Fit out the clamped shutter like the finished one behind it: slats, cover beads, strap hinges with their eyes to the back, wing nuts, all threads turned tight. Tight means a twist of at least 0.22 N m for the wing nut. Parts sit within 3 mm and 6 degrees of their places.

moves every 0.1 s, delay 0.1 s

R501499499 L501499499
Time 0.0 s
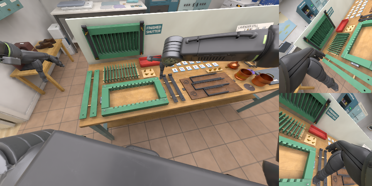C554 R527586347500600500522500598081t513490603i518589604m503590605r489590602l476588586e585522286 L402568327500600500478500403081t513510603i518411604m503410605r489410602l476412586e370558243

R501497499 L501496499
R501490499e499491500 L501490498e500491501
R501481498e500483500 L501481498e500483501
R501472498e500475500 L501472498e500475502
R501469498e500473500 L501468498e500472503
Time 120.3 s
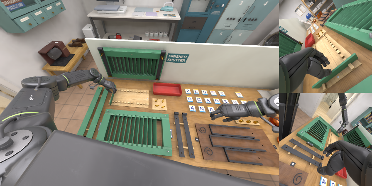C554 R596612289500600500403500526041t513513604i520566605m505566605r492534556l482533550e625549215 L440654360502600499400502509013t512474604i519448605m505447606r492466555l482467550e400571304

L499519500
hold
hold
hold
hold
hold
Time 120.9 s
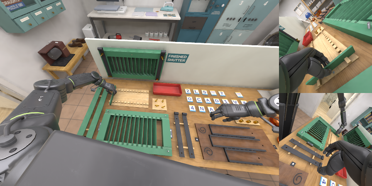C554 R596612289500600500403500526041t513513604i520566605m505566605r492534556l482533550e625549215 L439660361501600500400501509013t512474604i519448605m505447606r492466555l482467550e405577305

hold
L501499499
hold
hold
L500499499
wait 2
Lt500495500i500505500m500506499
hold
Lt500495500i500505500m500506500
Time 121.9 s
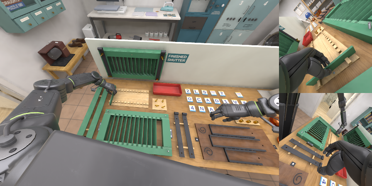C554 R596612289500600500403500526041t513513604i520566605m505566605r492534556l482533550e625549215 L439660361501600500400501509012t513473604i520449605m505448606r492466555l482467550e404577305

Lt500495500i500506500m500505500
Lt500498499i500501499m500501499
Lt501494498i499503498m500502498r500500499l500500499
Lt501489496i499504497m499504497r500500497l501500498
Lt501487496i499505498
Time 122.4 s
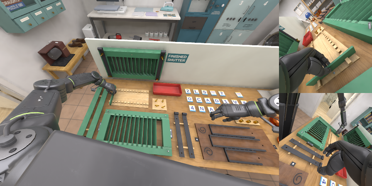C554 R596612289500600500403500526041t513513604i520566605m505566605r492534556l482533550e625549215 L439660361501600500400501509004t513470605i520453605m506453605r492466555l482467550e404576305

Li499506498m499505498l501500498
Lt501489496r500500498l501500498
L500492499r500500498
L500479499m500506497r500500498l500500498
L505466496
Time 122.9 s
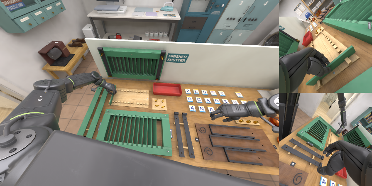C554 R596612289500600500403500526041t513513604i520566605m505566605r492534556l482533550e625549215 L439660361501600500400501509003t512468604i520453605m505453605r492466551l483467547e404576305

L513457489500500502500r500500498l500500498e477470494
L526462479500500504500e479470494
L540476468500500506500e486475496
L550490461500500508500m500505498r499499498l500499498e496484501
L555497457500500508500e505487508
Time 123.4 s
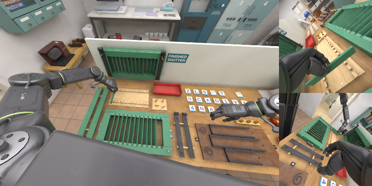C554 R596612289500600500403500526041t513513604i520566605m505566605r492534556l482533550e625549215 L447646355496600501400496509003t512469604i520453605m505453605r492466549l483467545e396565303

L556499457500500508500
L556499457500500508500
L556499457500500508500
L556499457500500508500r500499499l500499500
L556499457500500508500e541495526
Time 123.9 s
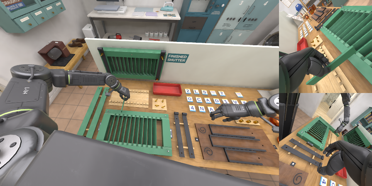C554 R596612289500600500403500526041t513513604i520566605m505566605r492534556l482533550e625549215 L471645337483599501402483509003t512468604i520453605m505453605r491466548l482466543e401560308

L555500457500499509500
L555500457500499509500
L555500457500499509500
L555499457500500508500
L555499457500500508500
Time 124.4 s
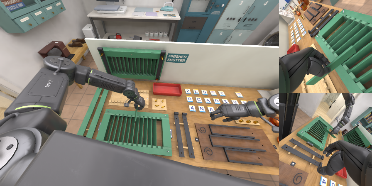C554 R595612289500600500403500526041t513513604i520566605m505566605r492534556l482533550e624549215 L495645319469595501405469509003t512468604i520453605m505453605r491465547l482465543e421560319

L555499457501500508500e569509508
L555499458501499508500e572507503
L554500457500499508500
L554500457500500508500
L554500457500500508500
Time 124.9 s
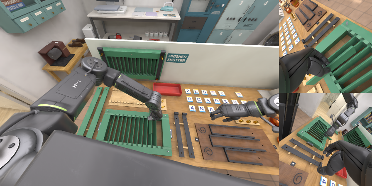C554 R595612289500600500403500526041t513513604i520566605m505566605r492534556l482533550e624549215 L518645301457590502410457508003t512468604i520453605m505453605r491465547l482465543e451565322

L555500458501500508500e567522474
L542506465501500507500e549532472
L521515477e522537477
L502519490500500501500e503530486
L495514498e496518494
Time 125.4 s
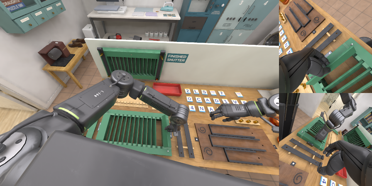C554 R595612289500600500403500526041t513513604i520566605m505566605r492534556l482533550e624549215 L538647285446584502416446508003t512468604i520453605m505453605r491465547l482465543e475575312

hold
hold
hold
hold
L497502499502500502500
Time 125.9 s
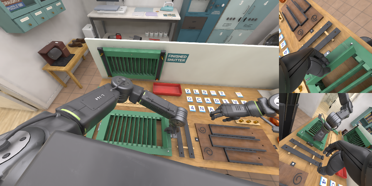C554 R595612289500600500403500526041t513513604i520566605m505566605r492534556l482533550e624549215 L538651284447585502416447508003t512468604i520453605m505453605r491465547l482465543e474579311

L496505500503499504500e505507494
L497507499503499504500e504511492
L498507499e502513492
L498505499e499512494
L497503500e497510496
